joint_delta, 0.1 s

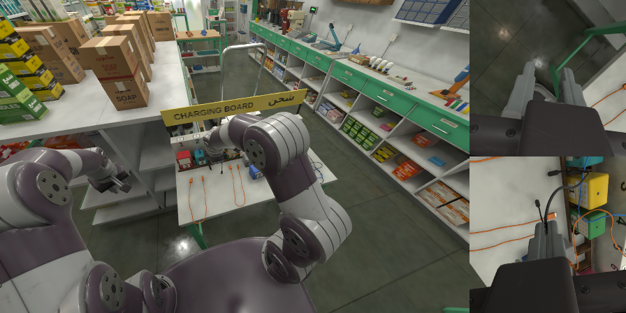R joints -19 4 33 95 -18 25 -56, 497 -69 234, 43 1 -90, 90 1 43, 2. L joints 15 0 36 93 -11 34 27, 460 323 233, 26 18 -95, 56 -83 -1, 31. Torso joints 701. Base. Camera 17 -22 775, 64 -19 -74, -29 -96 0

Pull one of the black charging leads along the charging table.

R489491524543514488504498 B500500500
